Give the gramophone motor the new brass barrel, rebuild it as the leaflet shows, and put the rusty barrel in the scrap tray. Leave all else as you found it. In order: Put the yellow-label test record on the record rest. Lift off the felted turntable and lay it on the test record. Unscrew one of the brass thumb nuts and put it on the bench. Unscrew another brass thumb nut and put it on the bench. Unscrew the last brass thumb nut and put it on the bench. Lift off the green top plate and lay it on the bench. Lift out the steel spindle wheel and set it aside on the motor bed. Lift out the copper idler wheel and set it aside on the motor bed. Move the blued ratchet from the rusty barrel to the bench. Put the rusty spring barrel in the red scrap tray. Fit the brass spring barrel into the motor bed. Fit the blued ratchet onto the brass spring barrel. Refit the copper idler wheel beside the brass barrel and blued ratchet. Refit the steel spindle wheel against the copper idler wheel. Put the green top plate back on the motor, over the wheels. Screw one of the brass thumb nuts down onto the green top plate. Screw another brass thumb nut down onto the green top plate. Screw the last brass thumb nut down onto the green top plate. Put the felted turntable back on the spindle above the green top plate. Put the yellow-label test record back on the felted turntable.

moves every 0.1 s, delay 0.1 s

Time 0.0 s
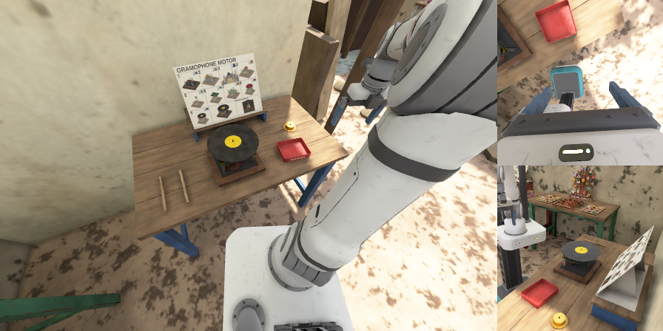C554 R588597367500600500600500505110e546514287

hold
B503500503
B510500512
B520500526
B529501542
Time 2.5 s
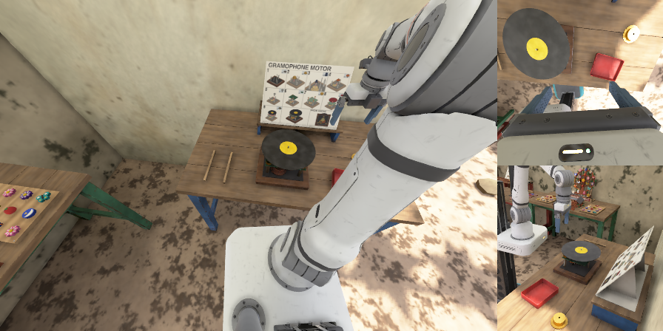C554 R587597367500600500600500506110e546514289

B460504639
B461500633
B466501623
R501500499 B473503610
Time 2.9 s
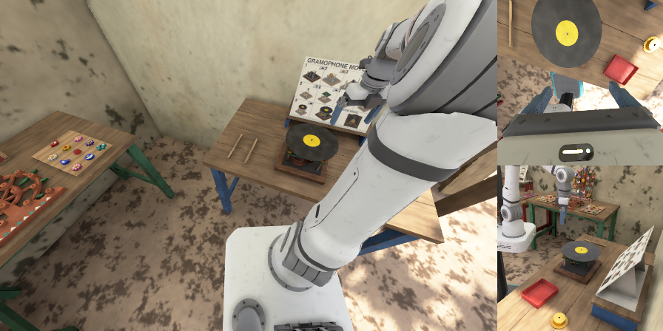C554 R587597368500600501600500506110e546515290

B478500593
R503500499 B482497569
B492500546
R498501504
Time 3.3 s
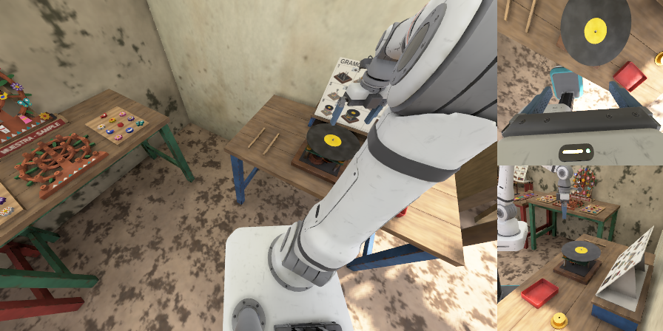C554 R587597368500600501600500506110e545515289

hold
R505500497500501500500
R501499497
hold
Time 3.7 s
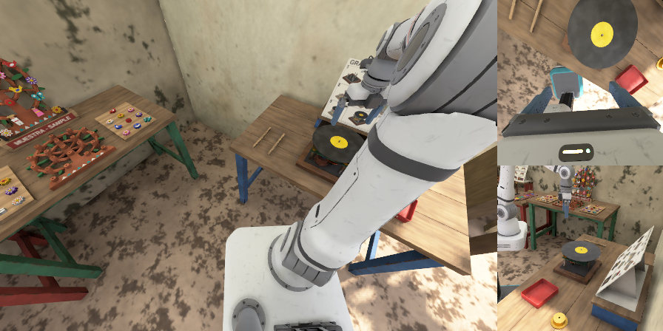C554 R587597367501600500600499505110e545514287

hold
hold
hold
hold
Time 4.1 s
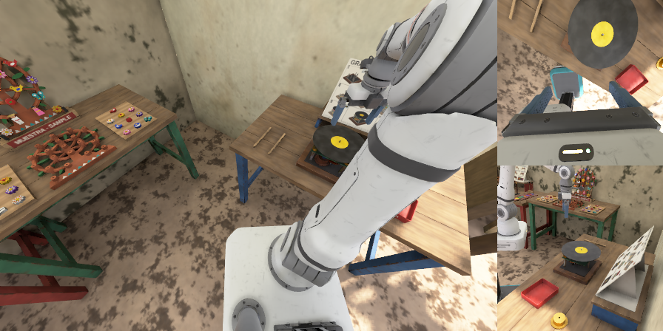C554 R587597367501600500600499505110e546514287

hold
R496507508503504501460 B500500500
R491516518507510502460
R486526530512516503460
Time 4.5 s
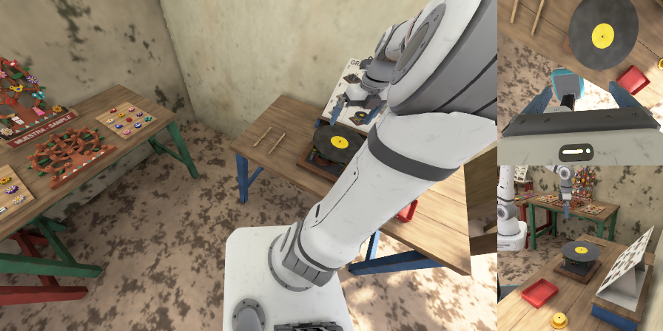C554 R586599369500600503600500501110e546514287

R483532537515520504500
R480534538516523505460
R480533536516525507460
R481532533515526507460
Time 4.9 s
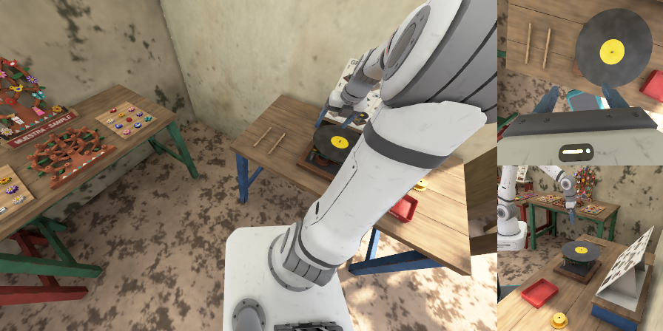C554 R579612384498597523596509473079e547515292

R483531530514527508460
R483530527514527508460
R485529524514528508468
R487528520513528507500
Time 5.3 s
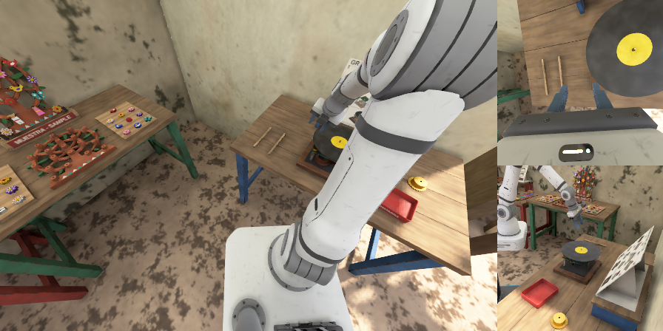C554 R572625395500591542577527443043e547517298

R489528517512528507500
R492527514512528507500
R494526510512528507500
R496525506512527506500
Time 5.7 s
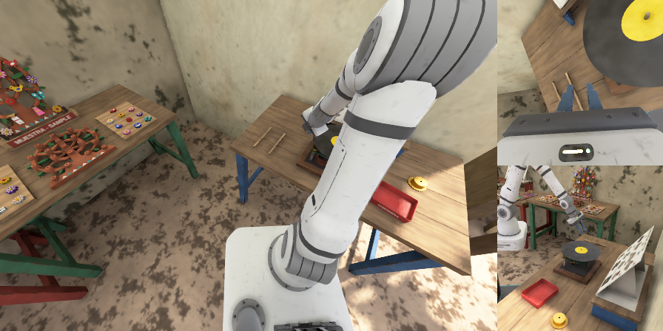C554 R568635401509584554550543425024e546520306

R497524502512527505500
R499523499512527504500
R501522496512526503500
R503520492512525501500
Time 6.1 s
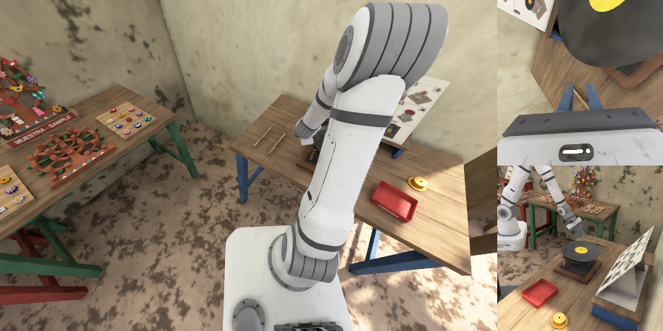C554 R567646402528574561511561421024e544524316

R504518488513525500500
R505516485514524499500
R506514483514523497500
R507511480514521495500
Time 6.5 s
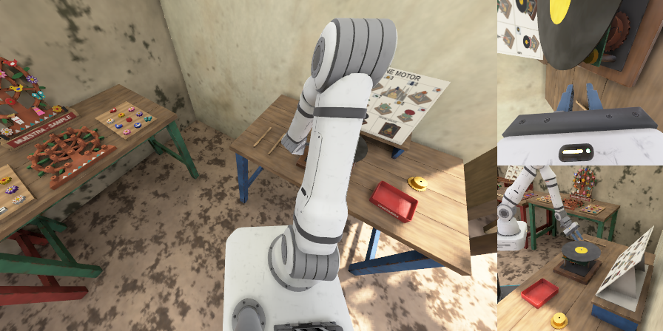C554 R569653398547564561488573433024e540530326

R507507478515520494500
R506503476516518493500
R505500476517517491500
R504497475518515489500
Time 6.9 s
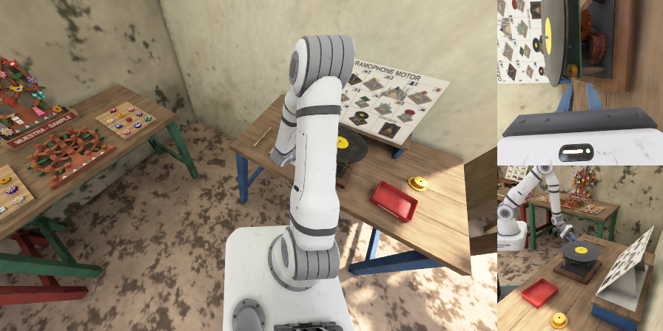C554 R572656388570544556478588458024e533538336

R503494474518512488500
R501489474518510487500
R499487475518508486500
R497488480515505487500
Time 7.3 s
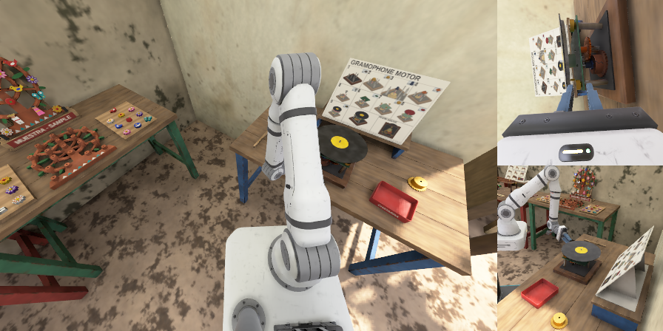C554 R573653377584517552489598486024e525548345

R497490486511503490500
R499494492506501495500
R499498497503500498500
hold
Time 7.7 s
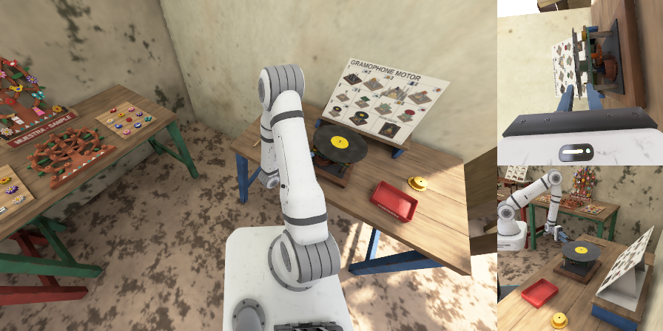C554 R572649372586501550500600500024e519556350

hold
R508497504499501500500
R517495508
R525495513
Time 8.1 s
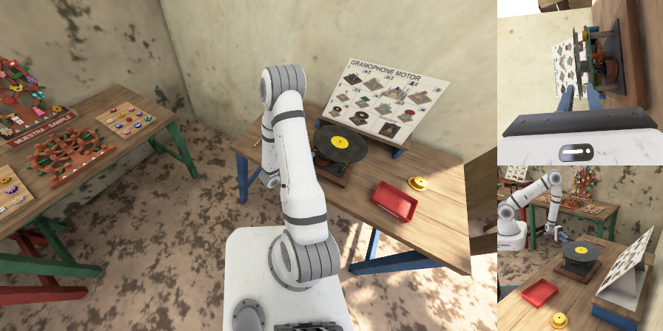C554 R574648373587500550500600500024e520556351

R527497514
R522498512
R515499508
hold
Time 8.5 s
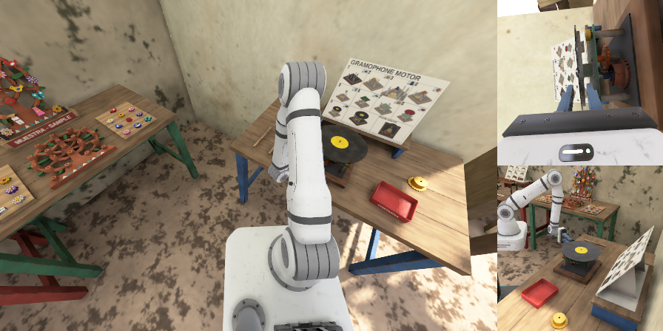C554 R583647378587500549500600500024e531554351

R502500501
hold
R500500499500500500476
hold
hold
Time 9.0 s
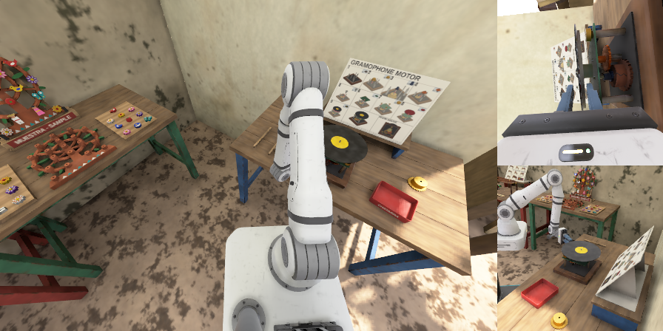C554 R584647379587500550500600500024e533554351

hold
hold
hold
hold
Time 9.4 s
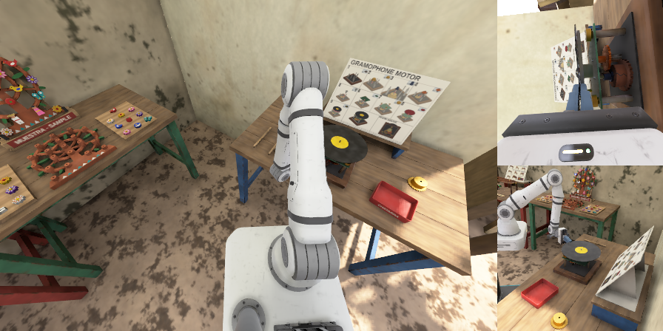C554 R584647379587500550500600500002e533554351

hold
R500499500
R500497500501500499500
R500491500
R500484500501500498500
R500473500
R500466500
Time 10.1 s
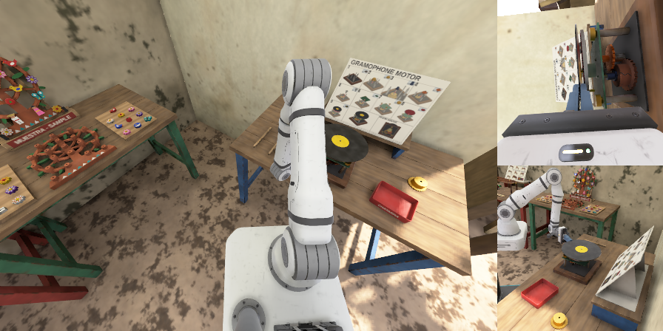C554 R584645379587500550501600500002e533552349

R500469500501500499500
R500477499
R500488501
hold
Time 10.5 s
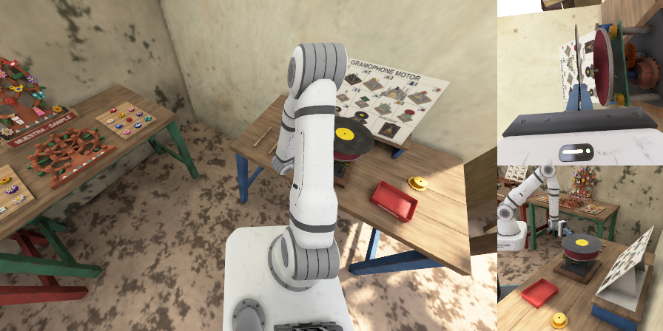C554 R584634379587499550501600501002e534541340

hold
hold
R489502501501498499500
R476505503501496499500
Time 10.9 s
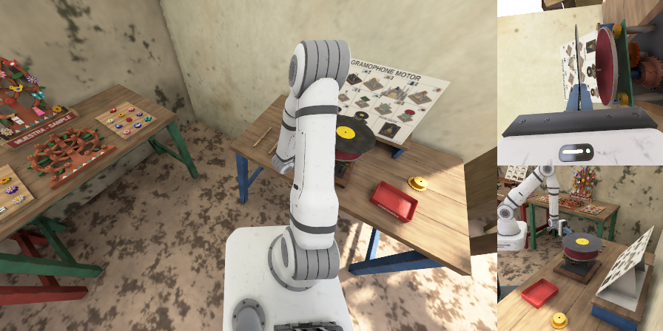C554 R584632379587498550502600501002e534540339

R460508507500493499500
R451510510500492499500
R446511510501491499500
R444512510501490499500
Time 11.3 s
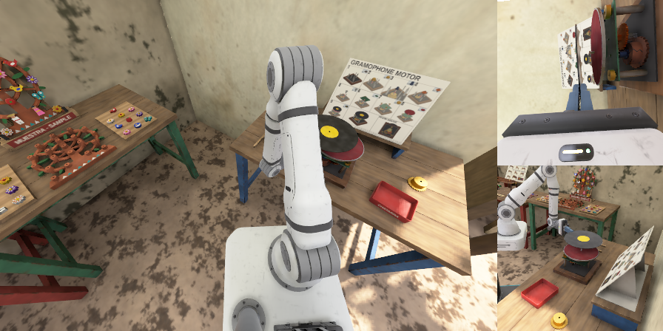C554 R570635381582498557502600501002e523543341

R444512510501490499500
R445512510500491499500
R445511510500491499500
R444511510500490500500
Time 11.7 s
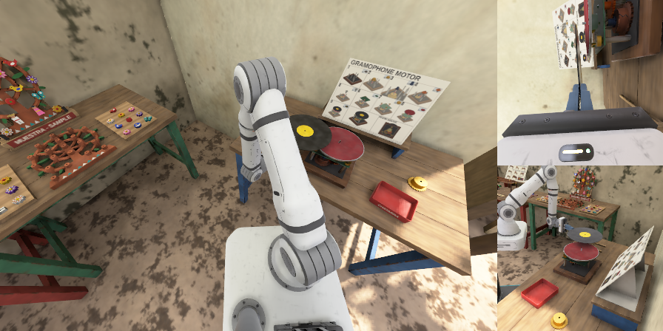C554 R547640385574497567502600501002e506549340

R444511509501490500500
R445512509501491499500
R449516509501491499500
R454520509501492500500
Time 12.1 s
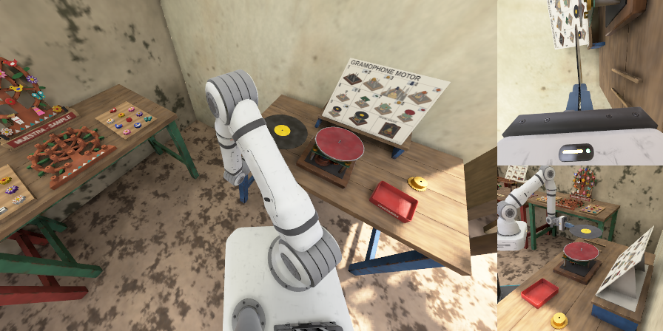C554 R521646389564497577502600502002e491554337

R464527506500494500500
R474534504500495499500
R485543503
R493548502
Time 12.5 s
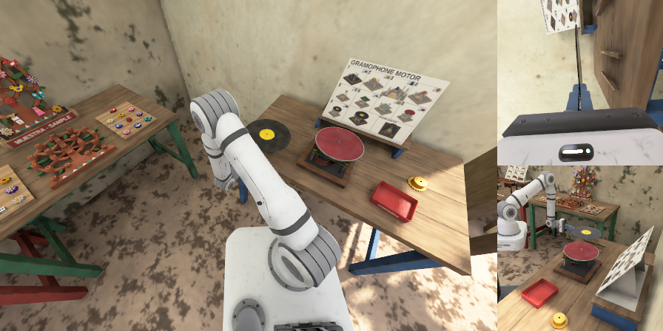C554 R508656392557498582502600502002e480565337

R498548500
R500543499500499500500
R501531499500499501500
R500518500499500501500
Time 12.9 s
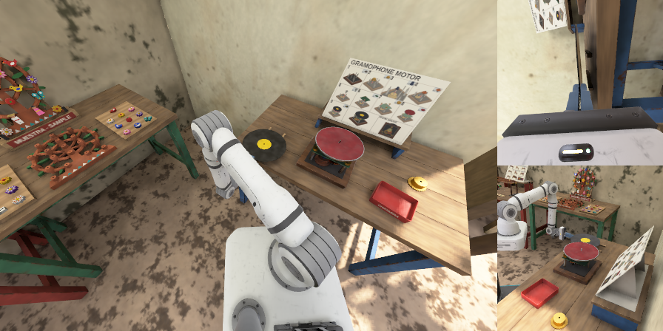C554 R506676392556497583502600502002e474584342

R500507500
hold
hold
hold
R500500500500500501514
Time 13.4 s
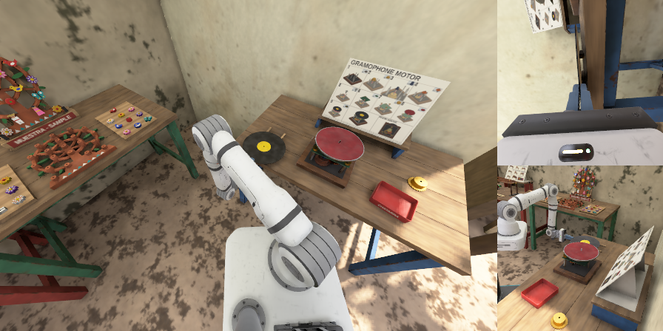C554 R506681392556499583501600501002e473588343

hold
hold
hold
hold
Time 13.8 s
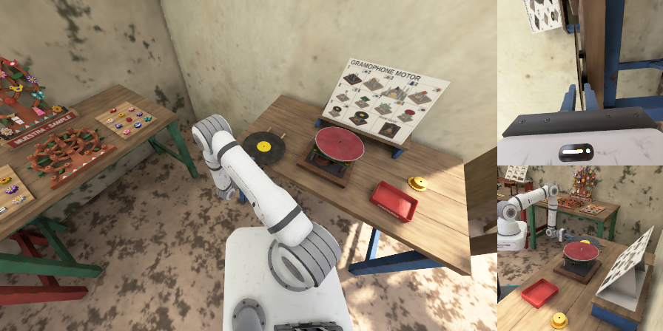C554 R506681392556499583500600501016e473588343

hold
R496498494
R489495483
R495487478500502500510
R516478483500505500500
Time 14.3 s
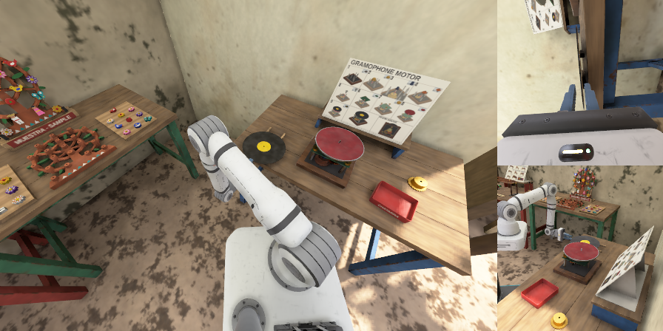C554 R503680388556499583500600501016e471587341

R538475490500507500500
R550476491500509500500
R554478489500510500500
R555478489500511500500
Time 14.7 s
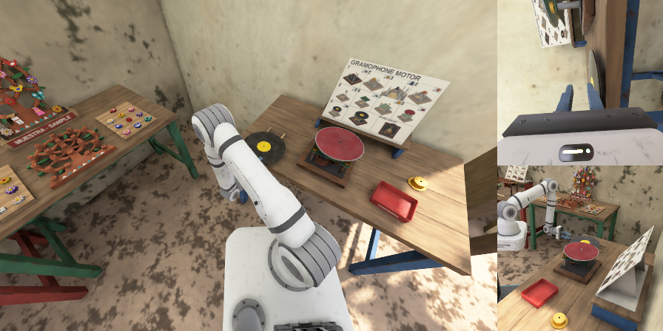C554 R519670383564500577500600500026e476578342

R555478489500511500500
R555478488500511500500
R555479488500510500500
R554479488500510500500
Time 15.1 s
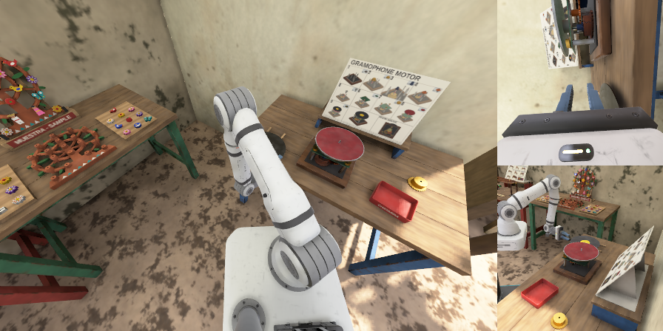C554 R542661379575500566500600500026e491569347

R554479488500511500500
R554478488500511500500
R549480490500509500500
R538485492500507499500
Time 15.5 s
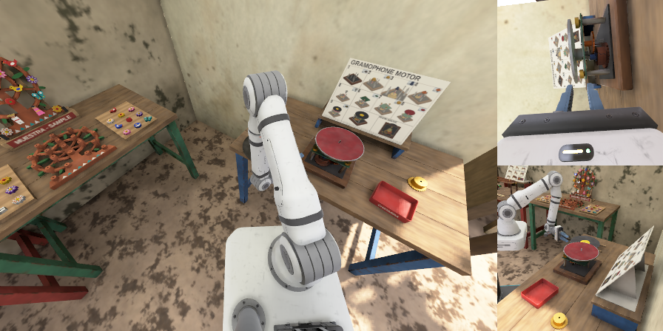C554 R564652374584500554500600500026e510560351

R523490494500505499500
hold
R502498499
R500500500
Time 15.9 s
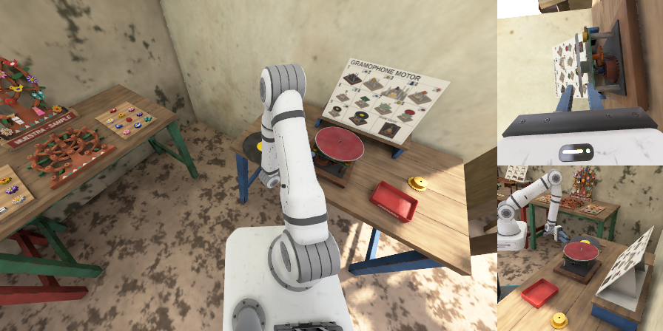C554 R572649372587500550500600500026e520556350

hold
R504500503
R511500506
R522500512
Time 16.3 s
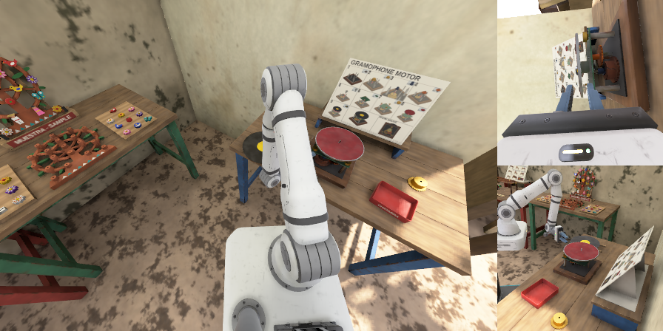C554 R573649373587500550500600500026e521556351

R532500518
R538499521
R540499522
R535499520
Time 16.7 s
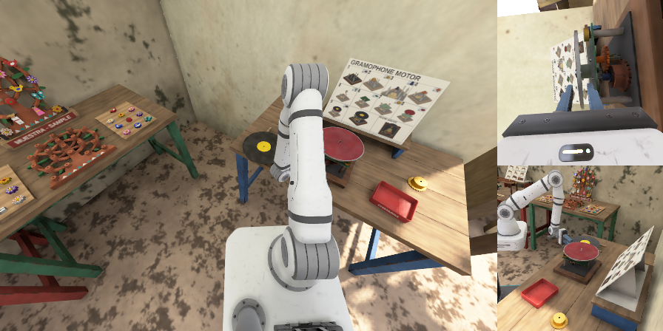C554 R587649381587500549500600500026e534556352

R528500516
R517500510
R507500504500499500500
hold
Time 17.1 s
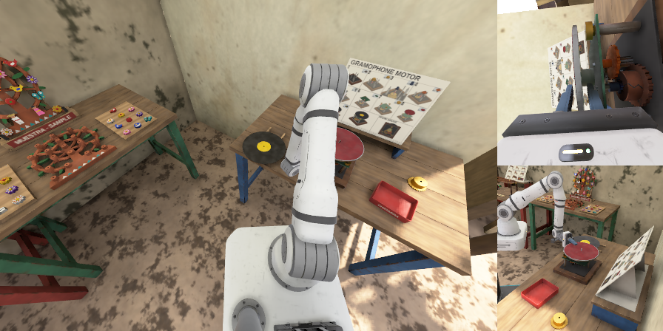C554 R597649386587500549500600500026e545556352

hold
R500500500500500500474
hold
hold
hold
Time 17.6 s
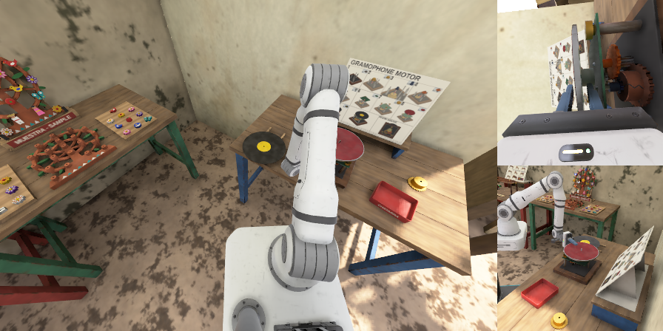C554 R597649387587500550500600500025e545556352

hold
hold
hold
hold
hold
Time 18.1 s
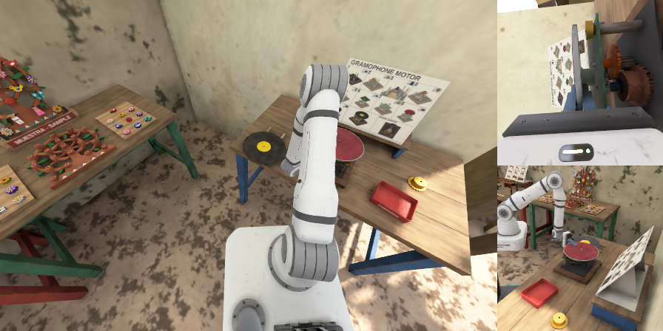C554 R597649387587499550501600500008e545556352

hold
R500499500
R500498500
R500497500501500500500
R500494500501500499500
R500486500501500498500
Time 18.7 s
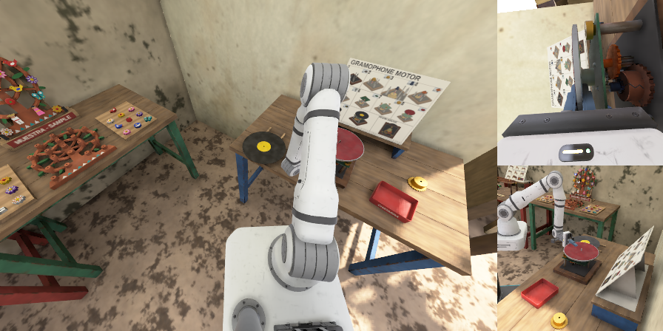C554 R597649386587500550500600500008e545555351

R500477499
R500470499
R500468499502500497500
R500472500
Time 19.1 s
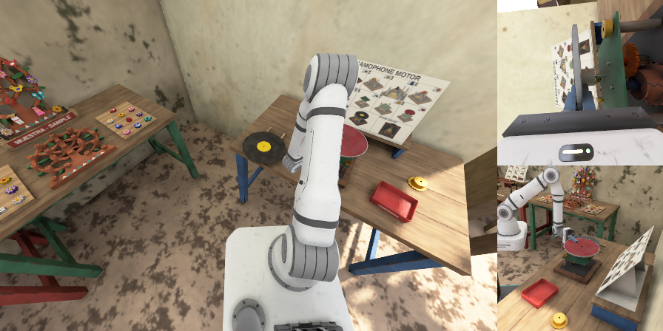C554 R597640386587500550500600500008e545549346

R500480500
R500489500
hold
R500498500501500498500
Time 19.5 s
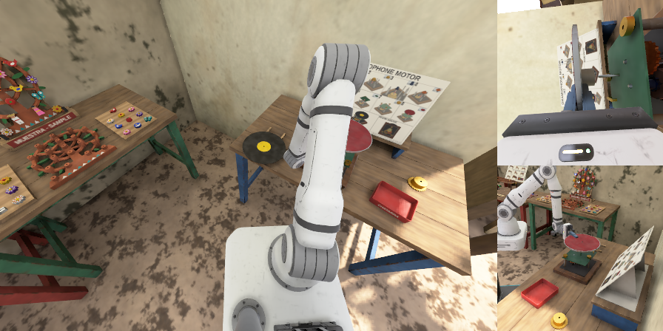C554 R597633386587499550501600501008e544542340

hold
R497498500
R485499503501498498500
R471500507501495498500
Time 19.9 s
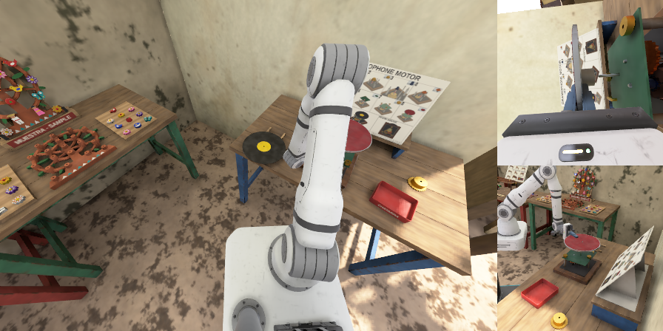C554 R596633387587499550501600501008e544542340

R458506510501493498500
R451513511501492499500
R447518512501492499500
R447518512501491499500
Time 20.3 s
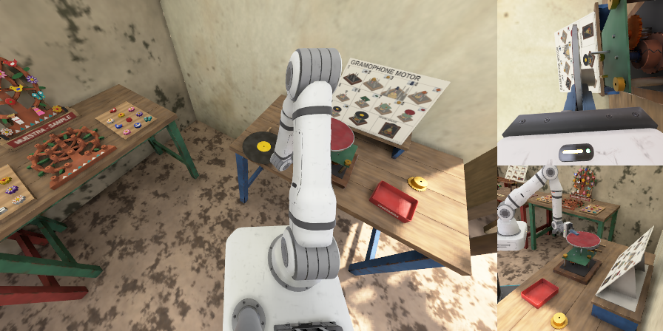C554 R578637391581498558501600501008e533545343

R447517512501491498500
R447517512501491499500
R447518512500492499500
R447518512500491499500
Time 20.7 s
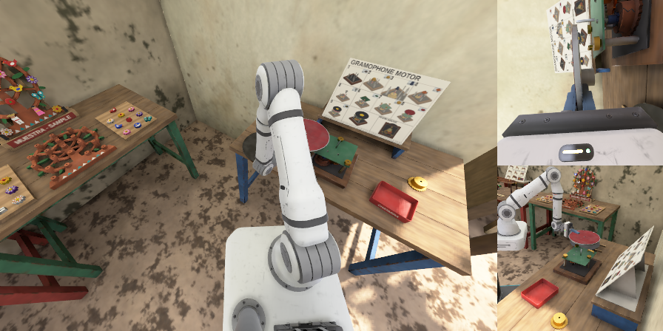C554 R556645395574498568501600501008e517553347

R447517512501491499500
R447517512501491499500
R447517512501492499500
R448518512501492499500
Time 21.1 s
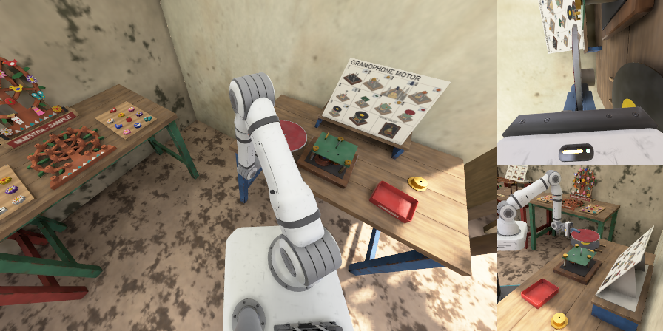C554 R534653400565499576501600500008e502560347

R451520511501492499500
R457524509501493499500
R473529506
R489531502502498499500
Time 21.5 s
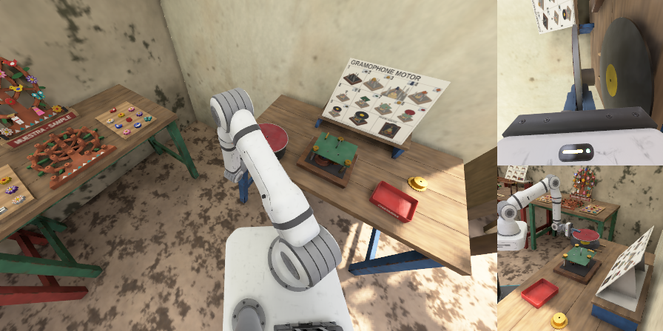C554 R515663404557499582501600500008e489570346

R499523500
R501512500
R501503499
R501500499501500499500
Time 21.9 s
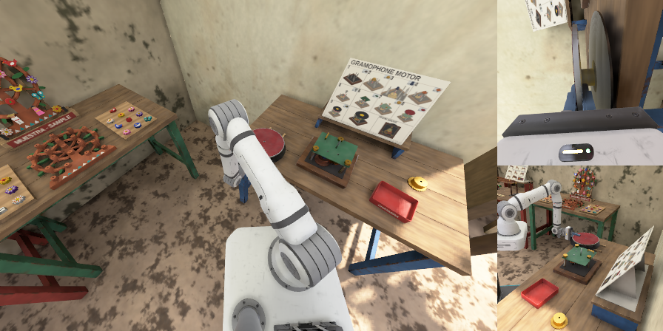C554 R514672405556499583501600501008e485580349

hold
hold
R500500500500500501518
hold
hold
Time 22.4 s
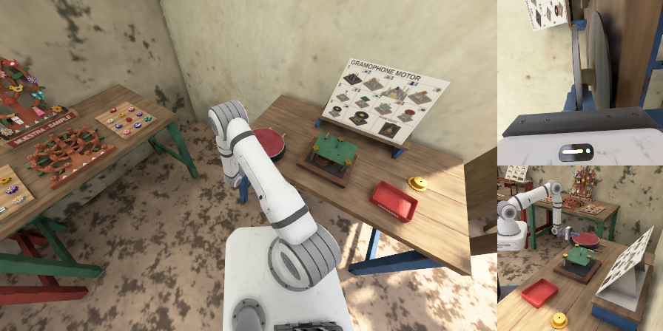C554 R514672405556499583501600501008e485580349

hold
hold
hold
R497500495
R491500486
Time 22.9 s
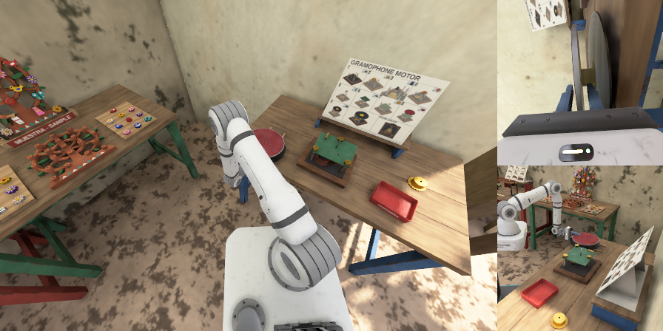C554 R514672405556499583500600501026e485580349

R483498475
R476496465
R477489467
R485477477
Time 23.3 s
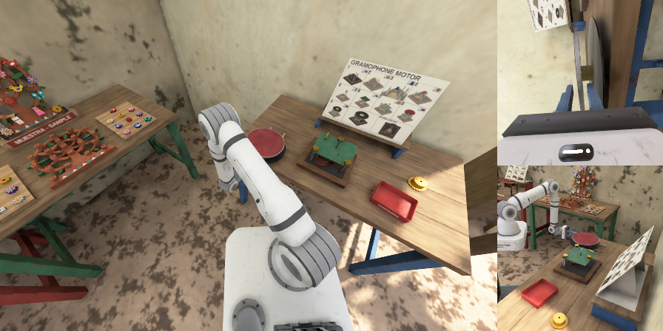C554 R508672396556499583500600501026e478579343

R498471489496500502516
R510473497490499505500
R520481501485497508500
R529490503480496512500
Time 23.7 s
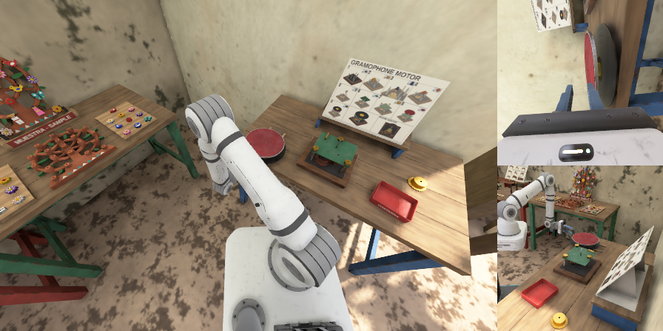C554 R505663389555503583499600497027e478565335

R533497502478496514500
R534498501479496515500
R534497501481496515500
R534496501482497515500
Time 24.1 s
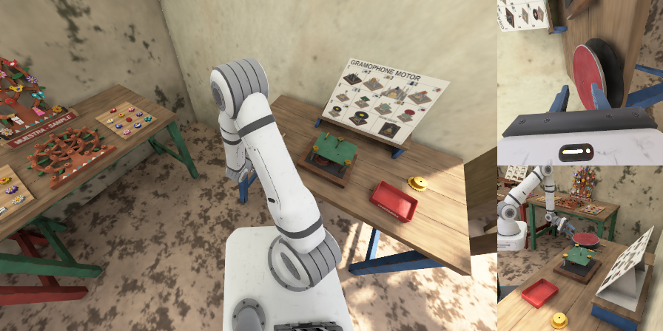C554 R518660390546539580481592466042e498544332

R534496500483497514500
R533496500484496513500
R533495500485495512500
R534494500486495511500
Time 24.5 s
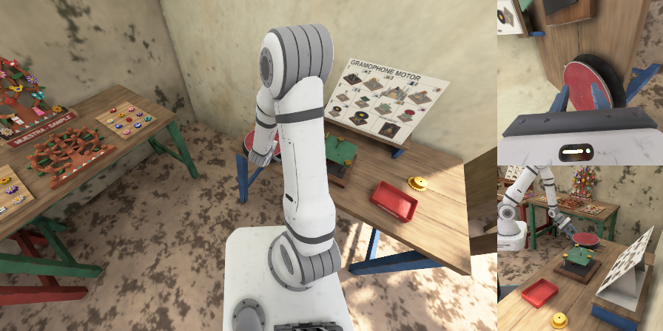C554 R531658391534563570468578446042e521531325

R534494500486494510500
R533494500486493508500
R533494500486492507500
R533494500486491506500
